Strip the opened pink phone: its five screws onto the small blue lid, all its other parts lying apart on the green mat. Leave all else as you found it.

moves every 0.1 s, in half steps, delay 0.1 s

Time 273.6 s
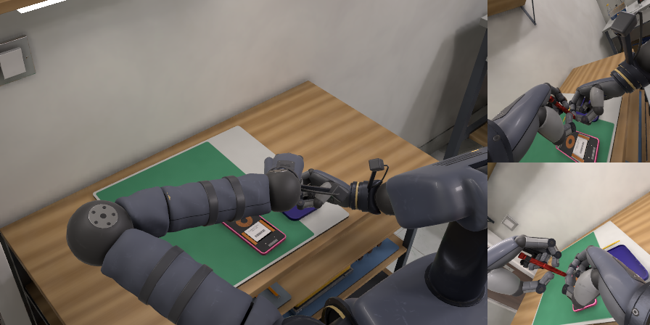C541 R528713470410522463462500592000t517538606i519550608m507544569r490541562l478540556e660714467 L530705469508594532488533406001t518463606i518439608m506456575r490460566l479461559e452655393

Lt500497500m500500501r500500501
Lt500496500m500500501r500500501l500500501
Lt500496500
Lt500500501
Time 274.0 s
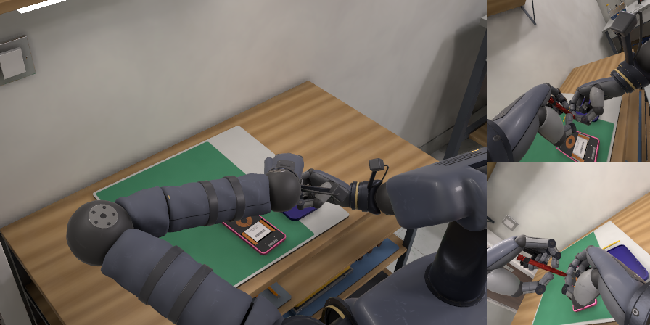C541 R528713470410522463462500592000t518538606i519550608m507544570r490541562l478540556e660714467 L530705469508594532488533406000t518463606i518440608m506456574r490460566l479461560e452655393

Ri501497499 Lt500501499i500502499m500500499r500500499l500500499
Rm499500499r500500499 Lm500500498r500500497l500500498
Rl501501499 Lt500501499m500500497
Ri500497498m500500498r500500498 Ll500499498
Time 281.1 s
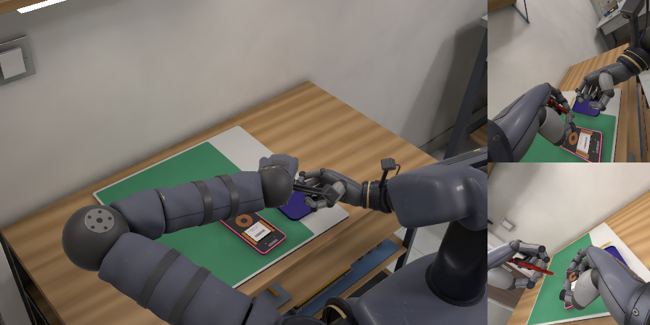C541 R534715473410522463462500592010t517529606i518566608m506543574r490540566l479539559e666712464 L525706468506596527479527406000t518463606i518443608m507456567r490458559l478459554e449655389

L442492486487532500500e481498438
L443490487487532503500i501503499e484510453
L442492486486532501500e487518466
L443492484486532501500
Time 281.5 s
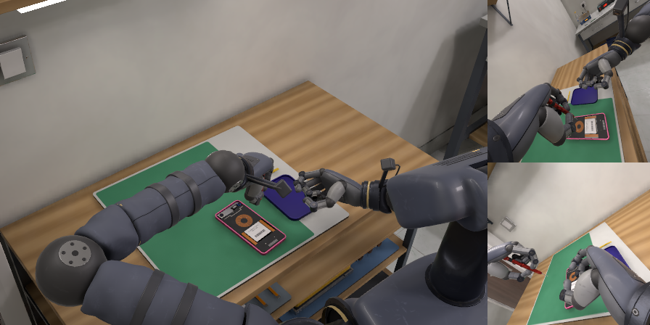C541 R534715473410522463462500592010t517529606i518566608m506543574r490540566l479539559e666712464 L512704465510598515458518411000t518463606i519443608m507456567r490458559l478459554e445655375

L446492484486532501500
L446492484485532503500
L445492485485534503500
L449492486489532501500
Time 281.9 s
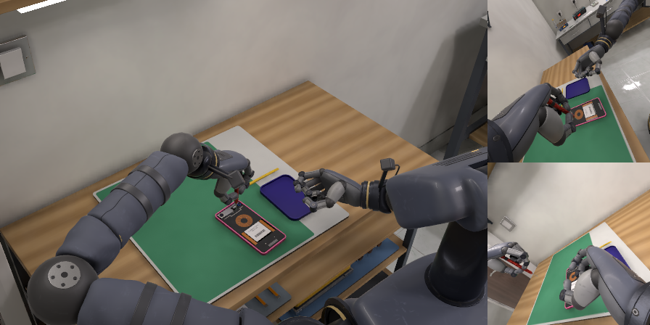C541 R534715473410522463462500592010t517529606i518566608m506543574r490540566l479539559e666712464 L500703461511599502438509422000t518463606i519443608m507456567r490458559l478459554e443660371

L469496490493520499500t500497498i500503498m500500499r500500499
Ll500500499
hold
Li500502499l501500500
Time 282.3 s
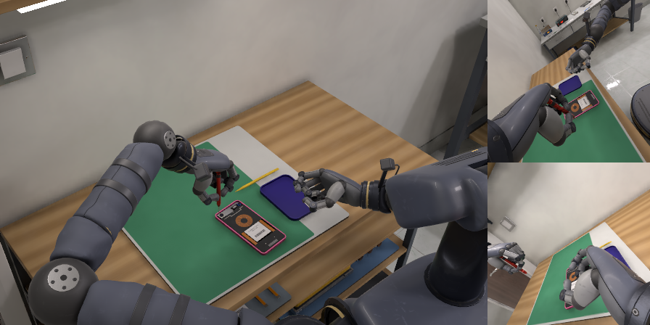C541 R534715473410522463462500592010t517529606i518566608m506543574r490540566l479539559e666712464 L493702459512599495427505432000t518463606i519443608m507456566r490458559l478459554e442662372

Lt500497499r500500501
Rt513506503i499507504m500499504r500500501 Lm500500501
Rt535522500i497535509m499509530r500500517l500499506
Rt546540490i503560501m497551551r497527549l496506528
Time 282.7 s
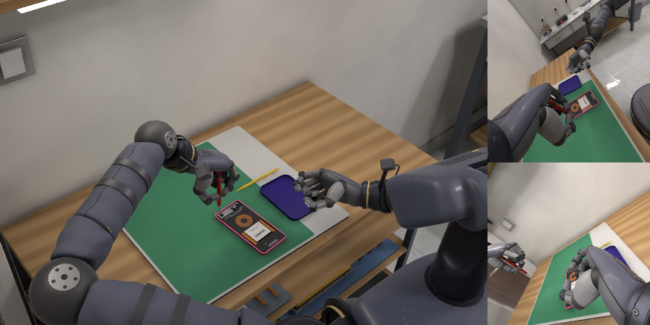C541 R534715473410522463462500592010t520530607i517567609m506543575r490540566l479539559e666712464 L493702459511599495427505432000t518463606i518443608m507456566r490459559l479459554e442662372

Rt536553475i505564486m498596532r491578547l488539544
Rt509555467i510539484m499595501r493598516l477573525
Rt490540473i508516489r496575487l484576497
Rt492518486i505505496m501518487l495543486
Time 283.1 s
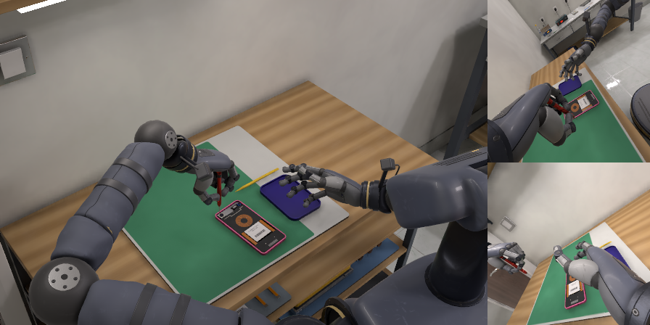C541 R534715473410522463462500592034t571584586i521636604m503629621r483608620l464573605e666712464 L493702459511599495427505432000t518463606i518443608m507456567r490459559l479459554e442662372

Rt494503500i502484511m501499500r500509492l501510493
Rt500488512i497432515m501452519r501480512l501493505
Rt492477522i495405482m501405498r505424512l507456514
Rt480469523i495426450m501405458r507400475l516425490
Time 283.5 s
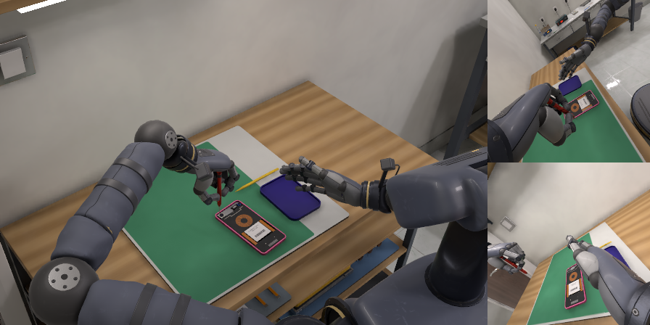C541 R534715473410522463462500592011t559600578i525616615m505635616r483636605l460615592e666712464 L493702459511599495427505432000t518463606i518443608m507456567r490459559l479459554e442662373

Rt476475517i498469449m500442442r506425442l517433463
Rt484486508l515466452
Rt493494502m500498487
Rt498496501m500500493r500501494l500500492
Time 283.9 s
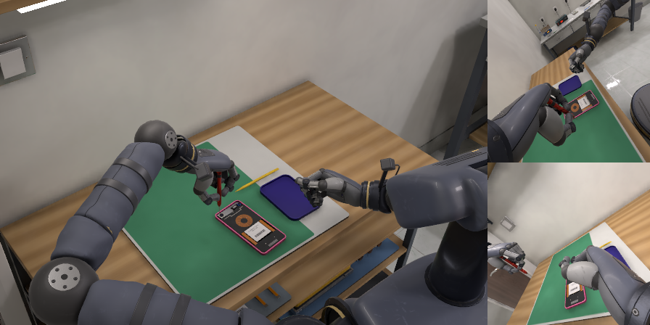C541 R534715473410522463462500592000t537569602i521542565m505539571r490537565l478537566e666712464 L493702459511599495427505432000t518463606i518443608m507456567r490459559l479459554e442662373

R499500502503500500500m500501495l500500497
R499498514515500494500t499498500r500501499l500501498
R495498527526502488500
R496498533531502484500
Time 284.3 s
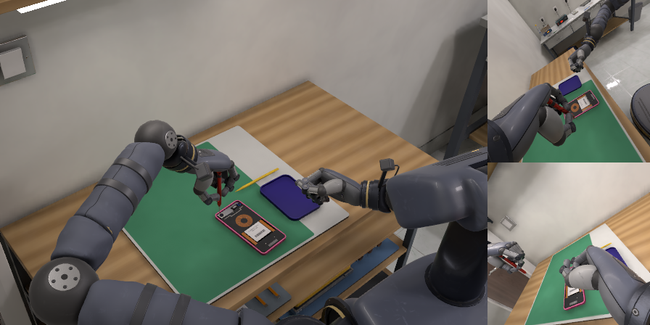C541 R534715474410525464462496592000t535565602i521542564m505540564r490538559l478537556e666711465 L493702459511599495427505432000t518463606i518443608m507456567r490459559l479459554e442662373

R494498532533502486500
R494498532533502486500
R496498530533502486500
R494498532533502486500e492470516
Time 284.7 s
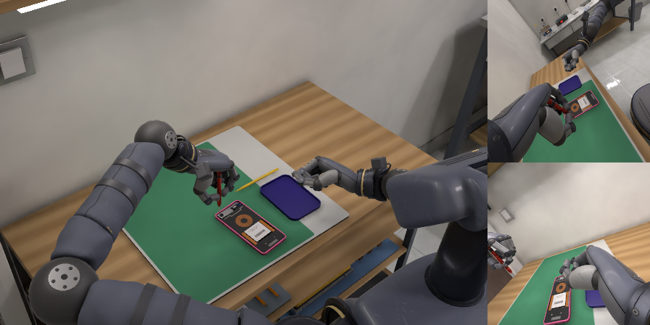C541 R533715482414543473462478590000t535565602i521542564m505540564r490538559l478538555e664705469 L493702459511599495427505432000t518463606i518443608m507456567r490459559l479459554e442662372

R494498532533502486500
R494498529533502486500
R493500528533502486500
R488500524533500486500
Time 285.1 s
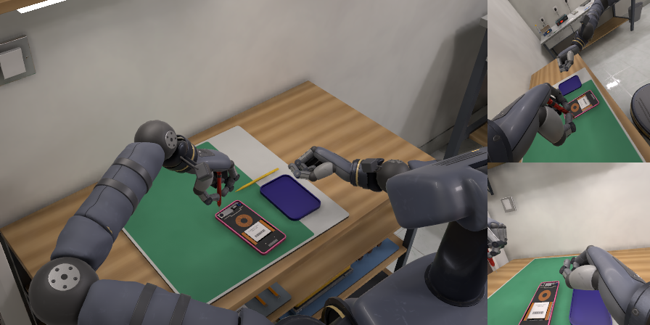C541 R532716489419557487459461583000t535565602i521542564m505540564r490538559l478538555e661699472 L493702459511599495427505432000t518463606i518443608m507456567r490459559l479459554e442662372

R485502521533502486500
R483502517533502486500
R480504512533502486500
R478504508534502487500
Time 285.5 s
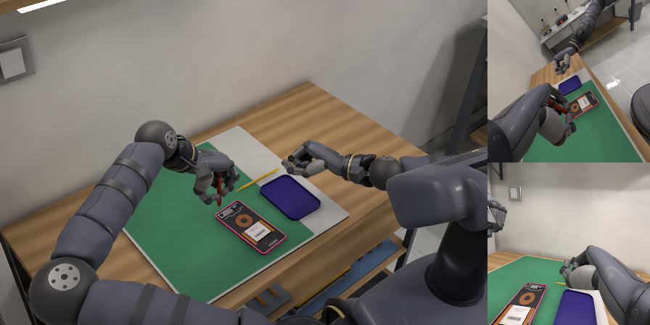C541 R529717495426567503455446571000t535565602i521542564m505540564r490538559l478538555e657697475 L493702459511599495427505432000t518463606i518443608m507456567r490459559l479459554e442662372

R476506506533502486500
R472508503533502486500e463496513
R470508501533502486500
R470508499533502486500
